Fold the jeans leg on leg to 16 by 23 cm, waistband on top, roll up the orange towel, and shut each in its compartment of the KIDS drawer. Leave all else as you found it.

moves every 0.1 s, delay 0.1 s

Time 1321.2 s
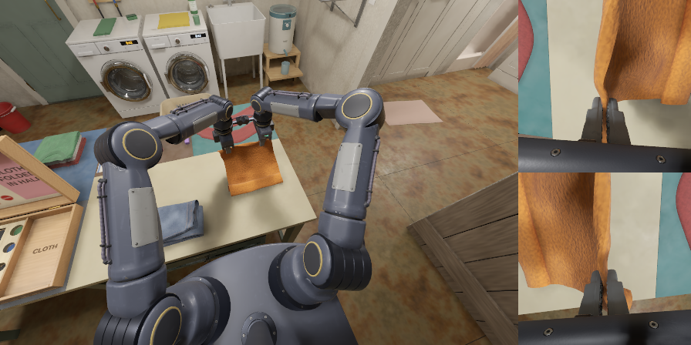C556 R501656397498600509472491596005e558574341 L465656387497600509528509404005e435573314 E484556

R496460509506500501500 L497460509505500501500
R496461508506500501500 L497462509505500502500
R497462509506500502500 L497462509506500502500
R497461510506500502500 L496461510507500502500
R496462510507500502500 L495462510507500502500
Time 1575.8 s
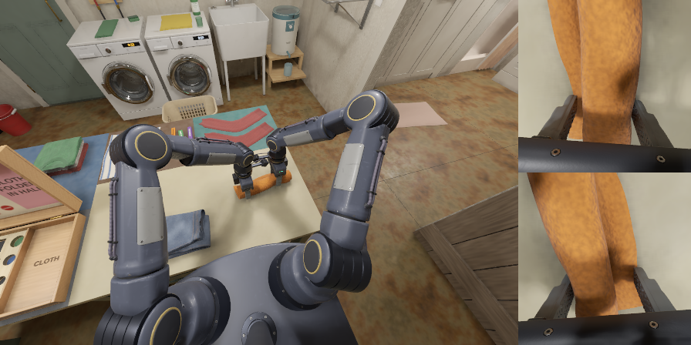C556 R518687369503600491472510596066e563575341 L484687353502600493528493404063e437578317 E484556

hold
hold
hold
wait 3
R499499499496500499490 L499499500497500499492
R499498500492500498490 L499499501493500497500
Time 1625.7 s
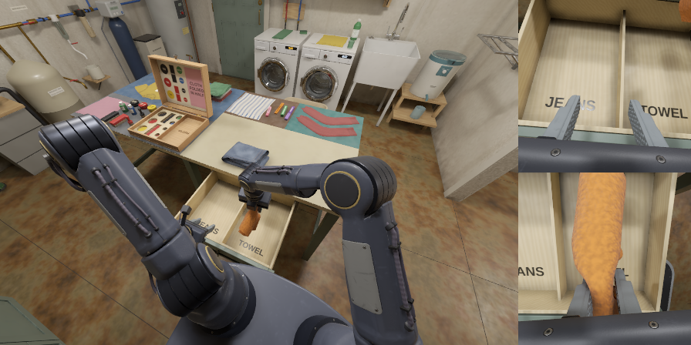C550 R495674347504600508594499466022e538568300 L446680336527575561592500460056e419561319 E524550

R482532508500504501500e482529514 L504490519
R487527505e487525511 L503492515
R492520503501501500500e491518507 L503494511
R497508500501501500500e496508503
Re499502501
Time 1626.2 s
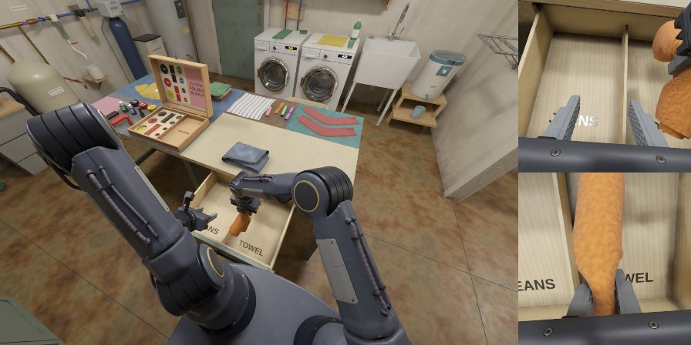C550 R486689351504600508591500460022e529581306 L448675345527575560592500460056e425553314 E524550

hold
hold
hold
hold
R502499499
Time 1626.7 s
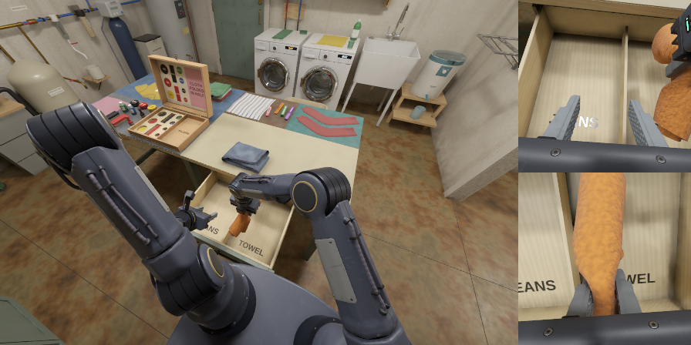C550 R486690351504600508591500459022e529582306 L448675346527575561592500460056e425553314 E524550

L500500498
hold
hold
L501499499
hold
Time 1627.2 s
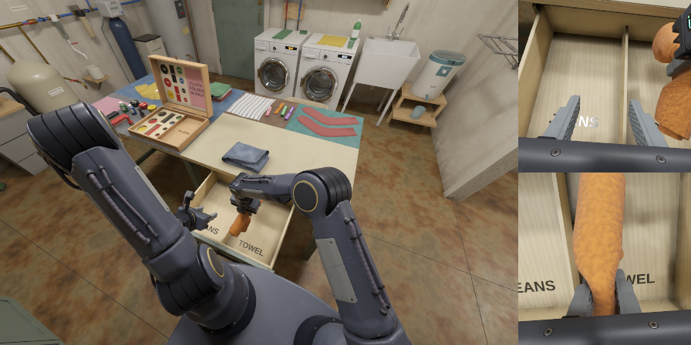C550 R486690351504600508591500459022e530581306 L448675345527575561592500460056e425554315 E524550

hold
hold
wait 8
R500504498
R500510498
R501516499
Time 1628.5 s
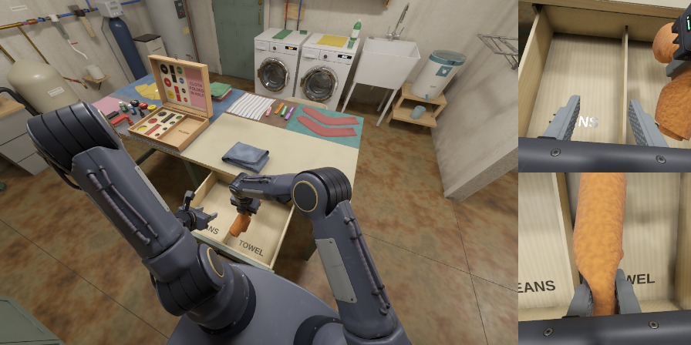C550 R486691351504600508591500459022e529582306 L448675346527575561592500460056e425554315 E524550

R501520500
R501523499
R500522499
R500521499
R500522499
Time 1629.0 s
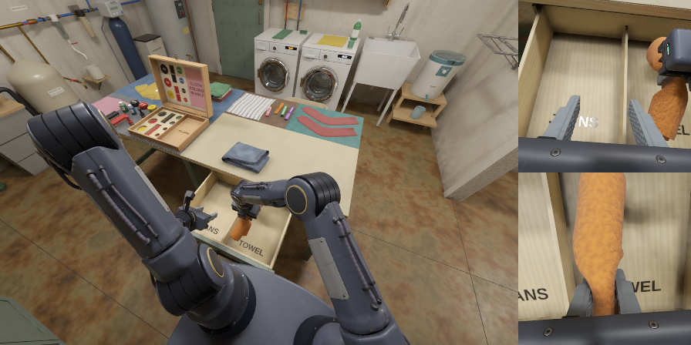C550 R486701351504600508591500459022e527589308 L448675345527575561592500460056e425554315 E524550

R497521501
R494520503
R492520503
R491520504
R491520504
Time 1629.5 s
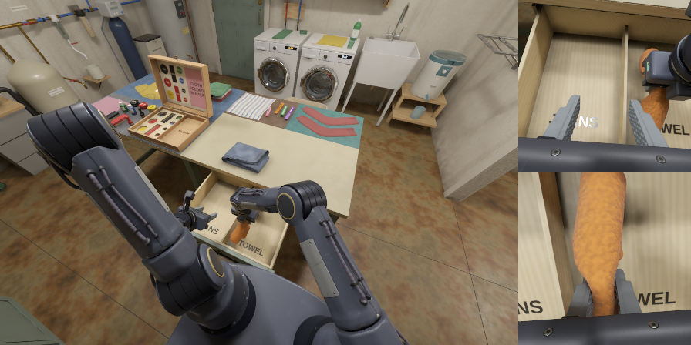C550 R484713353504600508591500459022e523599310 L448675345527575561592500460056e425554315 E524550

R492520503
R493520502
R495520502
R496517501
R498512500
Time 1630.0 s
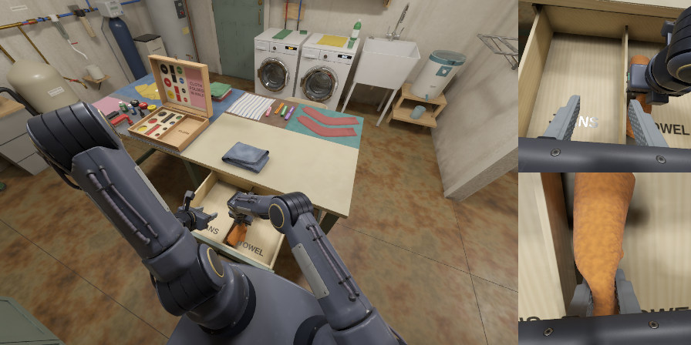C550 R480725355504600508591500459022e519612311 L448675345527575561592500460056e425554315 E524550

R499506499
hold
hold
hold
R500499499501500501500
R500500499502500503500
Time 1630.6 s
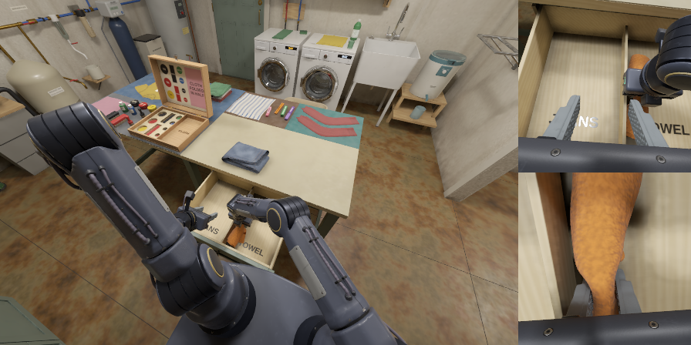C550 R479728355504600508591500459022e518616310 L448675345527575561592500460056e425554315 E524550

R499500500503501506500
R499501501504501509500
R498501501504500510500
R498501500504500510500
R498500500505500511500
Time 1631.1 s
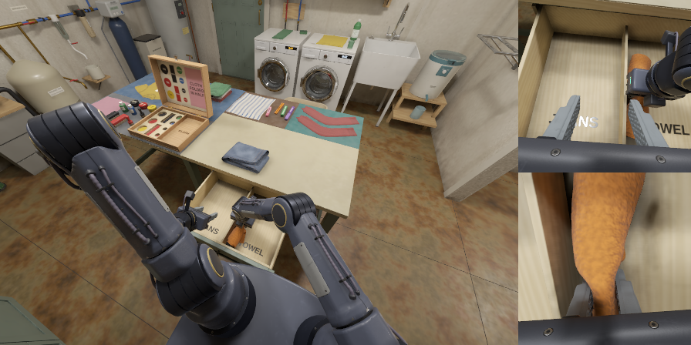C550 R478729355492599513590513459022e522613312 L448675345527575561592500460056e425554315 E524550

R498500500505500511500
R498500500505500511500
R497499501505500511500
R498499500504500509500
R498499500503500507500
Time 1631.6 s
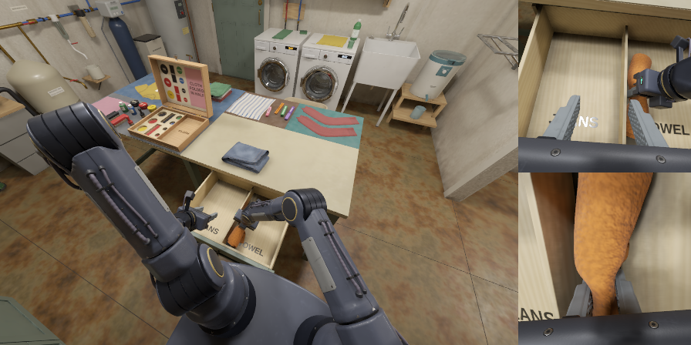C550 R477729356473594522586534461022e528611314 L448675345527575561592500460056e425554315 E524550

R499500500502500505500
hold
R500499499500500500500
hold
hold
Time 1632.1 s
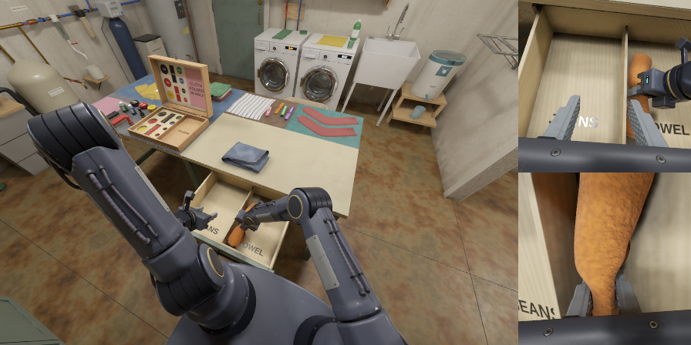C550 R477729356467591524583540462022e531611315 L448676346527575561592500460056e425554315 E524550

hold
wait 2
R502498499500500500510
R503497498
R502497498
hold
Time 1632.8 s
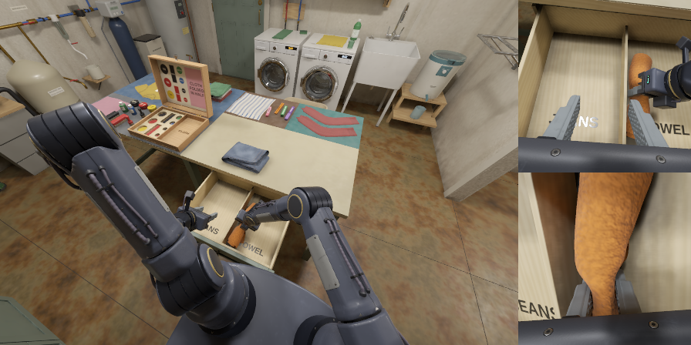C550 R477729356467592524584540462025e531610315 L448675345527575561592500460056e425554315 E524550

hold
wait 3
R503496498501500500514
R506494497
R505495497
R503498498
